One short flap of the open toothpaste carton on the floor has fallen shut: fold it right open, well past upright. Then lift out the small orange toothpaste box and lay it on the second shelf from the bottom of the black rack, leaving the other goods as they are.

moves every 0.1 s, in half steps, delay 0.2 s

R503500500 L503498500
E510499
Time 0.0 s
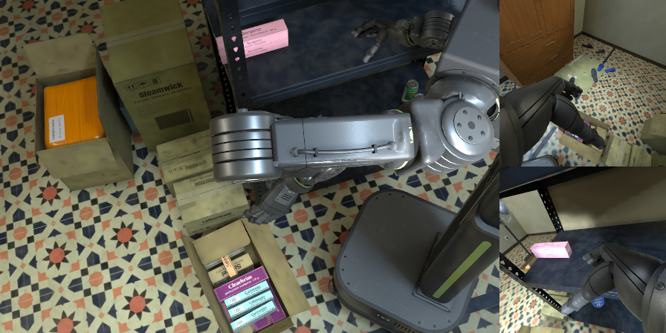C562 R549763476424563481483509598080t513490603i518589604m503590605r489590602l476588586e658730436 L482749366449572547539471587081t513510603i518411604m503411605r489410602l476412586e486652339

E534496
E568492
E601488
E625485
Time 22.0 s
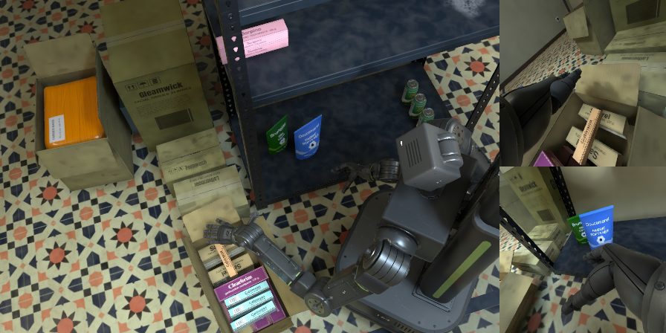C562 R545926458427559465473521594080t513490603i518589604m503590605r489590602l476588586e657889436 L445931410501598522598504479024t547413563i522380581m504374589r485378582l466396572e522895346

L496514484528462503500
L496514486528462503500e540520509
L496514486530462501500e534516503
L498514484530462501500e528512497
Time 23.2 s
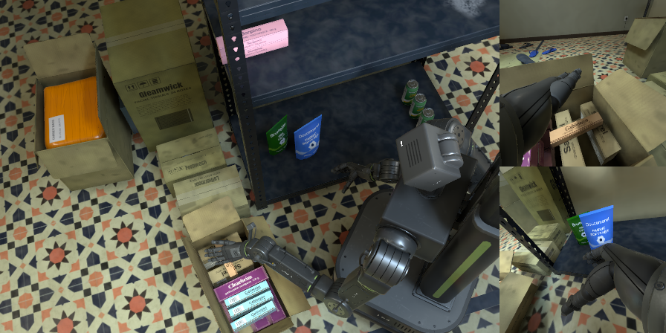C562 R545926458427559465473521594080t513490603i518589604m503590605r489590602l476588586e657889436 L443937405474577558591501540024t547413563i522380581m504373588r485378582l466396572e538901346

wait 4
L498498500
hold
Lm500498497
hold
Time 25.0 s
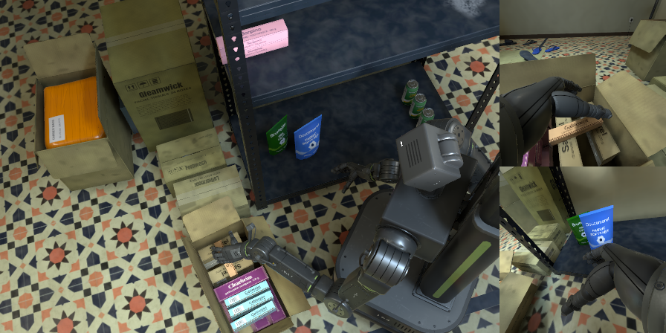C562 R545926458427559465473521594080t513490603i518589604m503590605r489590602l476588586e657889436 L442937405473577558591500542074t533494606i518409603m504407605r489401599l473406581e537902346

Lt494503499
hold
Lt497499500i500503501m500501500r500501500l500501500
L494512498t499494501i500510501m500507500r500507500l500505503
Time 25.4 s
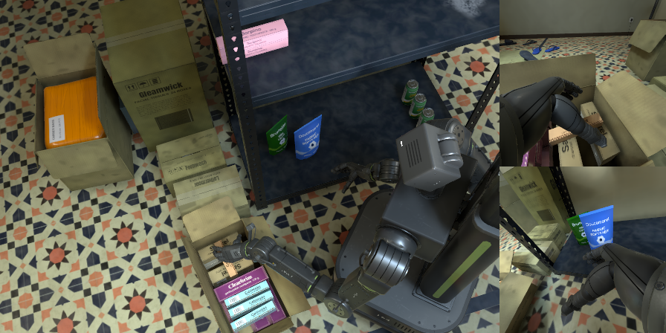C562 R545926458427559465473521594080t513490603i518589604m503590605r489590602l476588586e657889436 L442937405473577558591500542081t515511603i518411604m504410605r490410602l476412586e537902346

L488534496t499489501i500515501m500512500r500512500l500508504e488496502
L480558493500498500500t500485501i500513500m500512500r500511500e476492501
L474576491t500487500i500510500m500512500r500511500l500507503e470490511
L472584491500496502500t500491500i500505500m500507500r500506500l500508502e469490525
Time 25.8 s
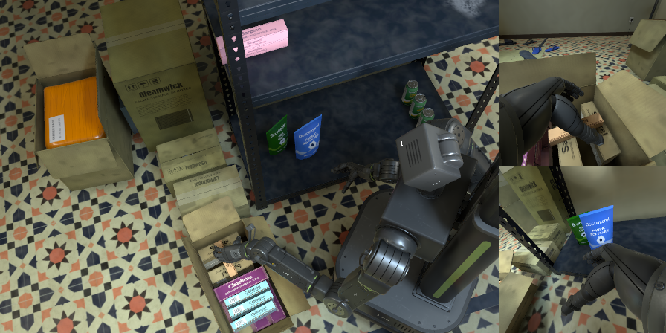C562 R545926458427559465473521594080t513490603i518589604m503590605r489590602l476588586e657889436 L442939405473577558591500542073t513505604i517421606m504417605r490417602l476416588e537901346

L472586493i500503500m500505500r500504500l500508502e471490541
L478578501m500501500r500504500
L484566510500498500500t500493500i500504500m500501500
L490554514t500499500i501500500m500502500
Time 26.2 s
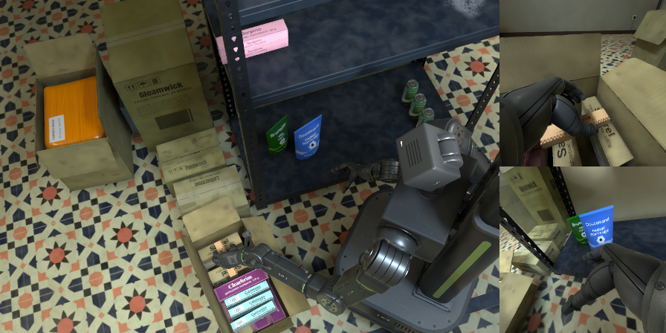C562 R545926458427559465473521594080t513490603i518589604m503590605r489590602l476588586e657889436 L437952403472576558590500544050t513491605i517430605m504428605r490427602l477427592e532900349

L494542514t500501500i500499500
L498528512m500502500
hold
hold
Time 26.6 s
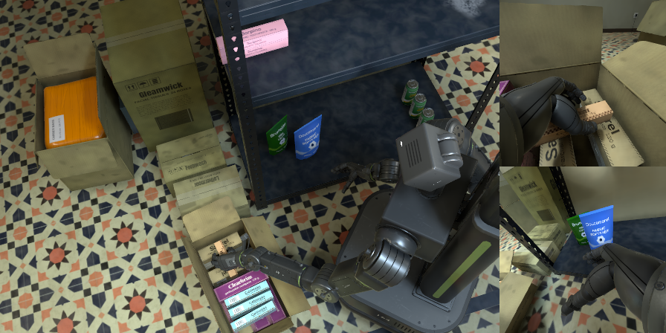C562 R545926458427559465473521594080t513490603i518589604m503590605r489590602l476588586e657889436 L435962405471576558590500544046t513489605i518432605m504430605r490430602l476429592e528898358

L502500500500500500500
hold
hold
Lt500496500i500504500m500504500r500504500l500503500
Lt500495500i500505500m500505500r500505500l500504500
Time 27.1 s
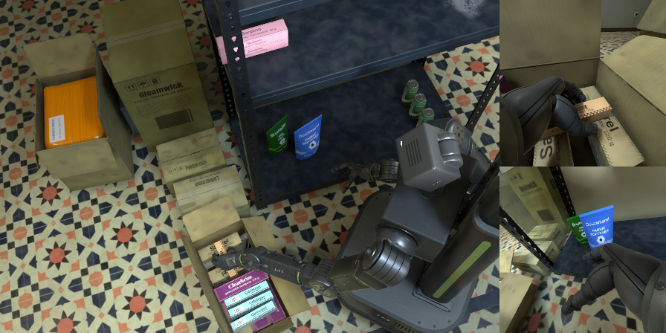C562 R545926458427559465473521594080t513490603i518589604m503590605r489590602l476588586e657889436 L435964406471576558590500544047t513490605i517431605m504431605r490430602l476429592e527897360

Li500505500m500505500r500505500l500504500
Lt500496500i500505500m500505500r500505500l500504500
Lt500496500i500505500m500505500r500505500l500504500
Lt500496500i500505500m500505500r500505500l500504500
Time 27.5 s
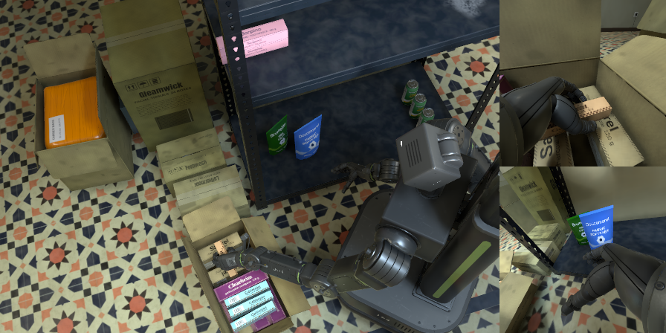C562 R545926458427559465473521594080t513490603i518589604m503590605r489590602l476588586e657889436 L435964406471576558590500544038t513486605i517436605m504436605r490435602l476433592e527897360

Lt500495500i500505500m500505500r500506500l500504500
Lt500495500i500505500m500505500r500505500l500504500
Lt500500499i500506500m500503500r500506500l501505500
Lt500494498i500502499m500501499r500501499l501507500
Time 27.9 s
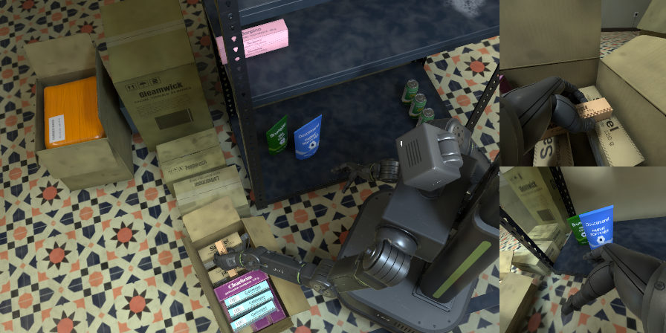C562 R545926458427559465473521594080t513490603i518589604m503590605r489590602l476588586e657889436 L435964406471576558590500544028t513482605i517441606m504441606r490441603l476438592e527897360

Lt501486497i500504499m500502499r500502499
Lt501479495i500506498m500504498r500502499
L498492500i500508497r500502500
L498476498t500481495i500510497m500506498
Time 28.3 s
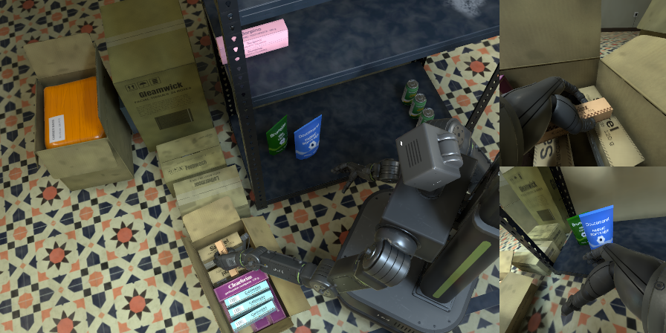C562 R545926458427559465473521594080t513490603i518589604m503590605r489590602l476588586e657889436 L435964406471576558590500544026t513481604i518443605m504443605r490443602l477444592e527897360

L498454498
L500434498r500503499l500502499
L502414500e511508448
L506396498502500502500e512506438
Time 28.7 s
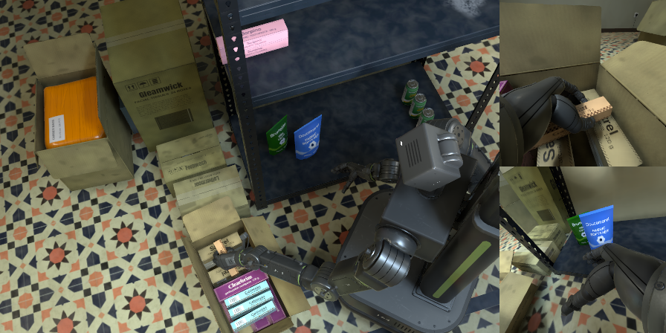C562 R545926458427559465473521594080t513490603i518589604m503590605r489590602l476588586e657889436 L434960405471576558590500544025t514481604i518443605m504443605r490443603l477444592e528898358

L510378494504500506500e514506434
L518370485506502512500
L527370475507502518500
L529382469507502520500
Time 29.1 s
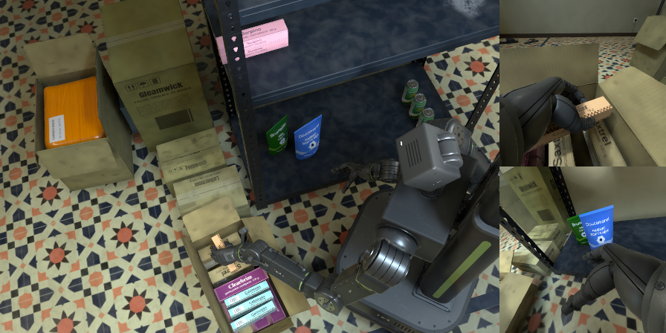C562 R545926458427559465473521594080t513490603i518589604m503590605r489590602l476588586e657889436 L436941404469575558589502545025t514481604i518443605m504443605r489444602l477445591e531899346

L529398471509500520500
L521422477508500516500
L515444482506500512500t499481495m500505499l501500500
hold
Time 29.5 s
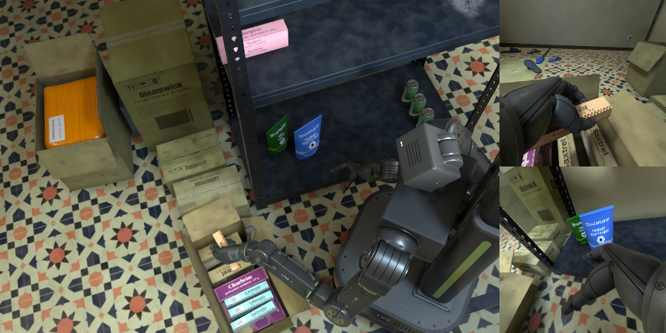C562 R545926458427559465473521594080t513490603i518589604m503590605r489590602l476588586e657889436 L440925400463570561589509544025t514481604i518443605m504443605r489444602l477445591e536900339

hold
L502494500
L502496500
hold
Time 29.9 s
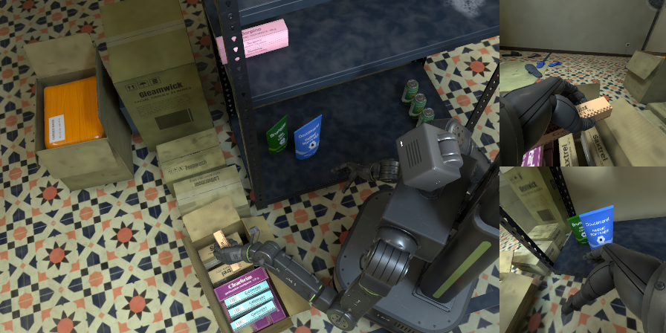C562 R545926458427559465473521594080t513490603i518589604m503590605r489590602l476588586e657889436 L441920399460567563589511545025t513481605i518443605m503443605r489444602l477444592e539901336

hold
L500498500 E489493
E463477
E428454
E395433
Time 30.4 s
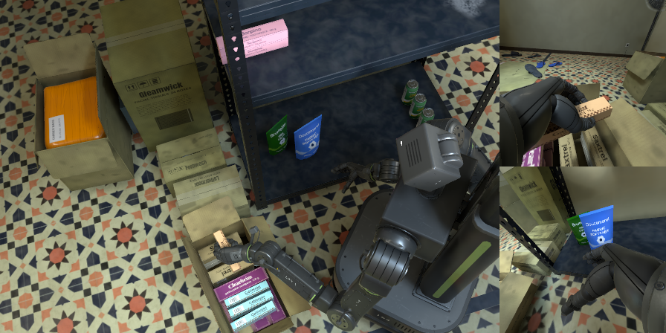C562 R545926458427559465473521594080t513490603i518589604m503590605r489590602l476588586e657889436 L441919399460567563589511545025t513481605i518443605m503443605r489444602l477444592e539901336

E373419
E367415
E378422
E405439
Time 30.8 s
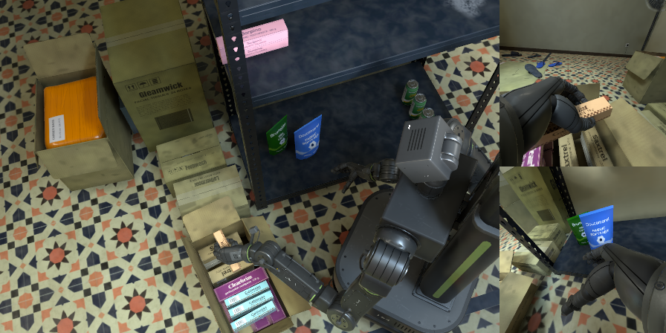C562 R545926458427559465473521594080t513490603i518589604m503590605r489590602l476588586e657889436 L441919399460567563589511545025t513481605i518443605m503443605r489444602l477444592e539901336

Lt498481495 E441463
hold
hold
hold
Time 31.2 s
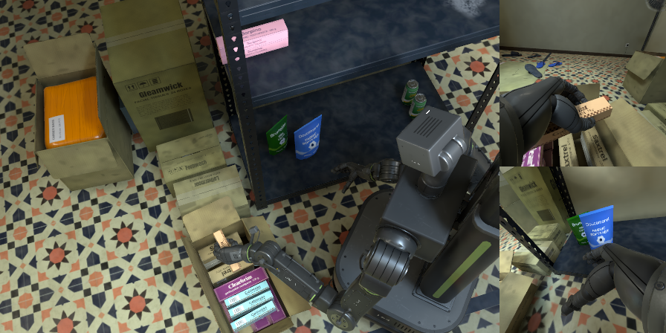C562 R545926458427559465473521594080t513490603i518589604m503590605r489590602l476588586e657889436 L441919399460567563589511545025t513481605i518443605m503443605r489444602l477444592e539901336

hold
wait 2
L510482507500506503500e497494483
L522464515502514507500
L536436526502524513500i499509498l499500500
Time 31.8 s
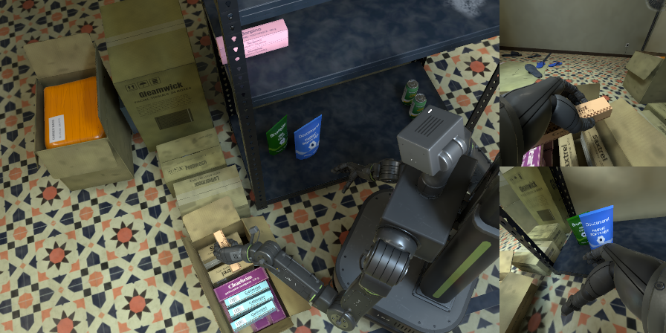C562 R545926458427559465473521594080t513490603i518589604m503590605r489590602l476588586e657889436 L441919399460567563589512545025t512481605i518443605m503443605r489444602l477444592e539901336

L545418534503532514500
L555400541505540515500
L561392543505544515500e464464430
L565384542503548514500e451454429
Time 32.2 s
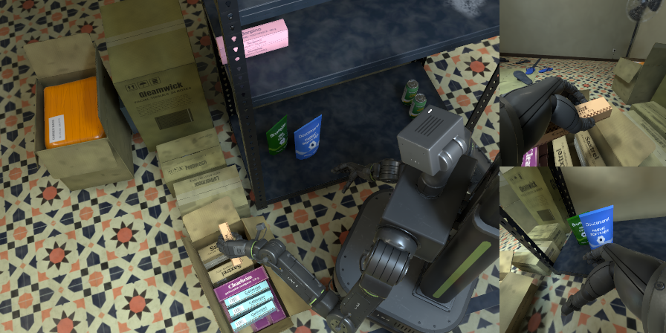C562 R545926458427559465473521594080t513490603i518589604m503590605r489590602l476588586e657889436 L446909403464564568593517533025t512481605i517443605m503443605r489443602l476444592e538899331

L567382543503548511500e441446431
L568380542505550510500
L569380540503550508500
L569380540503550508500
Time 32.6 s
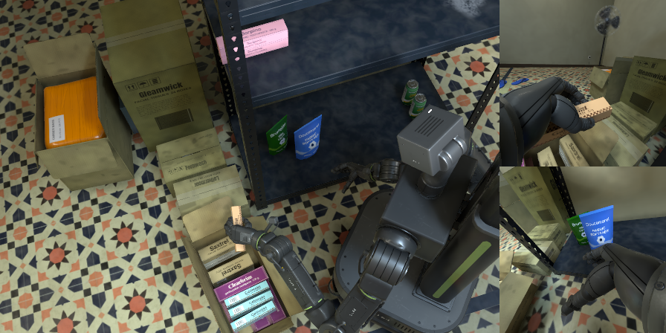C562 R545926458427559465473521594080t513490603i518589604m503590605r489590602l476588586e657889436 L458888411480560578597524506025t512481605i517443605m503443605r489443602l476444592e529891318

L571378539503550506500
L572378540503550506500
L575378540502550504500
L576380541502550504500
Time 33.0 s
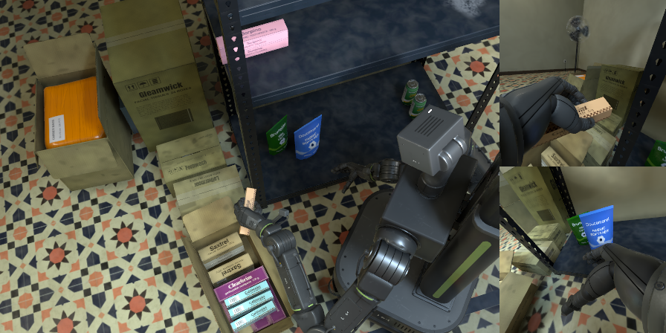C562 R545926458427559465473521594080t513490603i518589604m503590605r489590602l476588586e657889436 L469872417497558581595528483025t512481605i517443605m503443605r489443602l476444592e521883314

L576380541500548503500
L578380543500548503500
L578382543500546503500
L581382545500546503500
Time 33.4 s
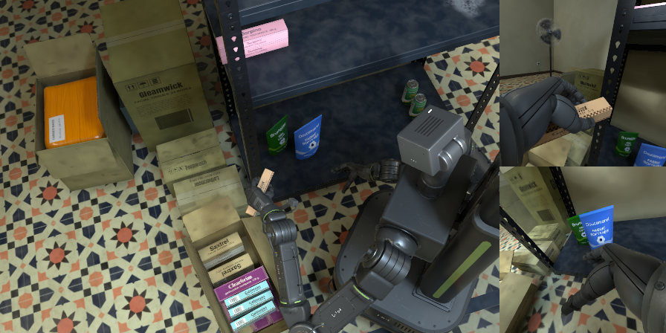C562 R545926458427559466473521594080t513490603i518589604m503590605r489590602l476588586e657889436 L483850425520558579585530456025t512481605i517443605m503443605r489443602l476444592e506870316

L584384545500544503500
L587386548497542503500
L588388549497540503500t500481495m501505498l501502500
L588388552496538504500
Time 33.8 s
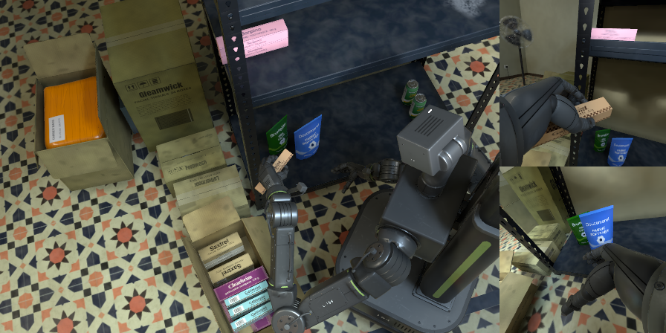C562 R545926458427559466473521594080t513490603i518589604m503590605r489590602l476588586e657889436 L495834431536559573573531439025t512481605i517443605m503443605r489443602l476444592e497864324

L591392555494538503500
L594394558493536504500e458402609
L597398558490534505500e468388604
L598400559490530505500e479368593
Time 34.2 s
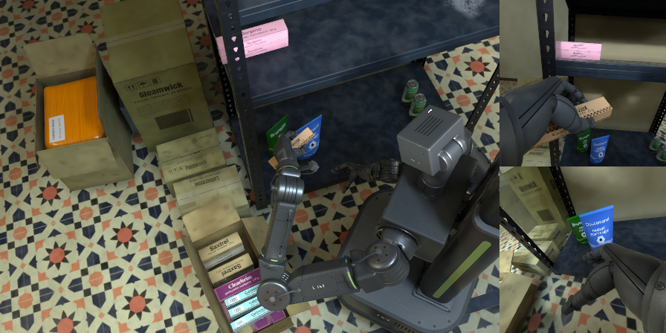C562 R545926458427559466473521594080t513490603i518589604m503590605r489590602l476588586e657889436 L510817440549561562558530424025t512481605i517443605m504443605r489443602l477444592e488853342

L598402562489528506500e492364594
L600406566486524506500e507358592
L601410567485522508500e523358593
L604414570482520508500e538356588
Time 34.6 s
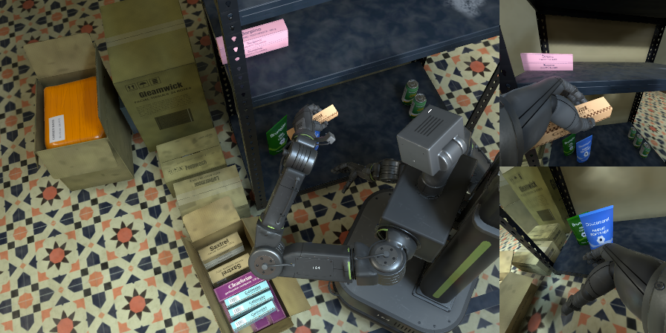C562 R545926458427559466473521594080t513490603i518589604m503590605r489590602l476588586e657889436 L528799451558567546541525412025t512481605i517443605m504443605r489443602l477444592e484828362

L604418573480518506500e555350579
L592426583478516506500e572348573
L568438594476512508500e586358569
L518462604479508505500e580400569
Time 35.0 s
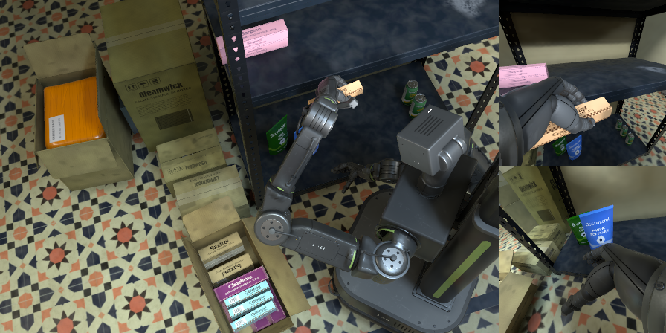C562 R545926458427559465473521594080t513490603i518589604m503590605r489590602l476588586e657890436 L542788461559573533531517406025t512481605i517443605m504443605r489443602l477444592e489810373

L470486611482502502500e570442568
L442506615484500499500e568464571
L439518618487498499500e576472577
L454524605490498499500e577480572
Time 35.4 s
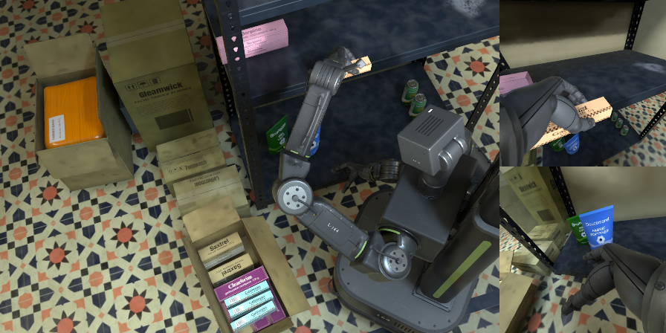C562 R545926458427559465473521594080t513490603i518589604m503590605r489590602l476588586e657889436 L544783479559579518525503403025t512481605i517443605m504443605r489443602l477444592e504790388

L466532586494496500500e567488563
L477538560e542496540
L486540539e519502521
L489538520501498501500e499506504
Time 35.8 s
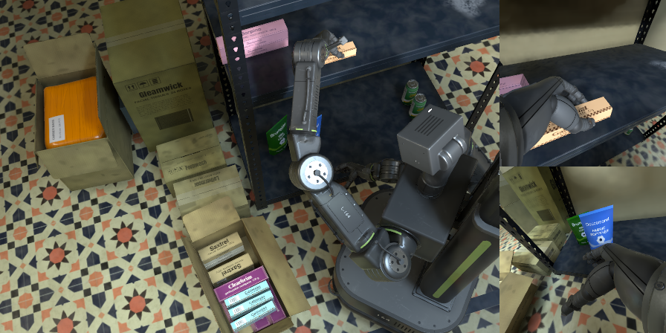C562 R545926458427559465473521594080t513490603i518589604m503590605r489590602l476588586e657889436 L538787493560579514525498403025t512481605i517443605m504443605r489443602l477444592e514788397

L495532509
L497520500
L499510499
hold
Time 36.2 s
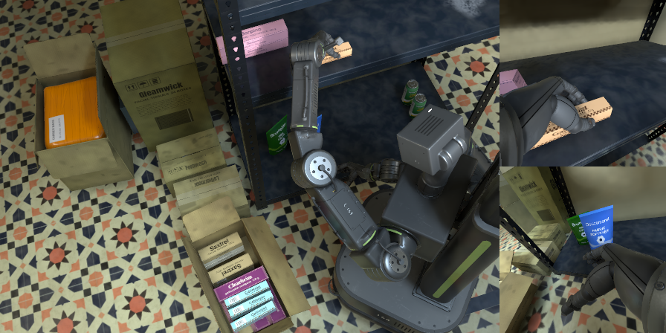C562 R545926458427559465473521594080t513490603i518589604m503590605r489590602l476588586e657889436 L536794497559579514526498403025t512481605i517443605m504443605r489443602l477444592e515789399

hold
L501496499t501485497i500506499m500504499r501502499l500501500
L501494499t500495499i500502499m500501499r500501500
L501492499t500501500i500499500m500499500r500499500l500499500
L500488497t499501500i500499500m500499500r500498500l500498500
